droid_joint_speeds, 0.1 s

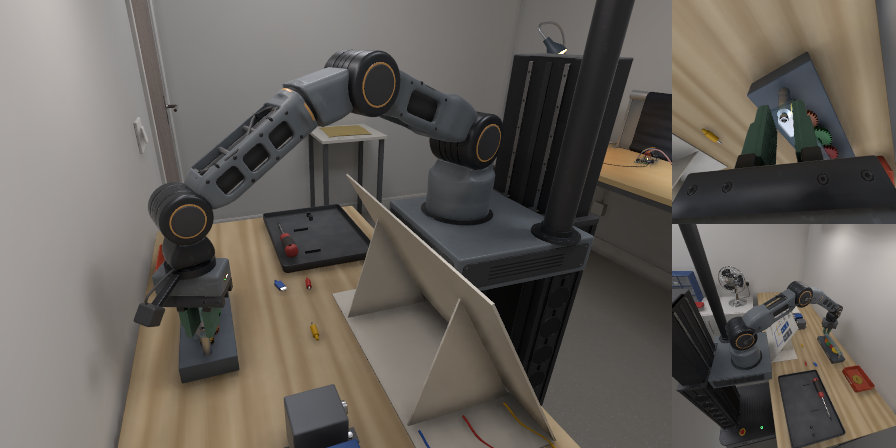R joints -18 59 62 0 59 127, 621 185 96, -1 0 -100, 95 -33 -1, 20. Torso joints 587. Base. Camera 566 717 498, -26 -86 -43, -96 29 -1

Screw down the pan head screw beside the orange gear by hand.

[0.00, 0.00, 0.00, 0.00, 0.00, 0.00, 0.61, 0.000, 0.000, 0.000, 0.00]
